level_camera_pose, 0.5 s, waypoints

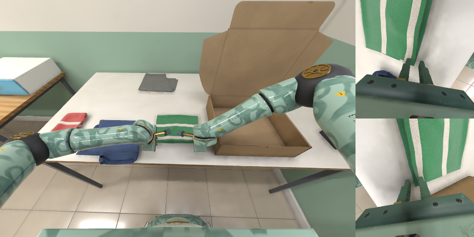R 95 535 312, 1 92 40, -1 -40 92, 22. L -117 536 314, 6 92 38, -1 38 -92, 22. Base. Head 0 49. Camera 566, 0 75 66, 100 0 0
R524634328501592540499460592022 L471634329506592538499538408022 B500500500 E500500

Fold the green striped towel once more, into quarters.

R524630323499596529500471596028 L471632325505597524511523403028
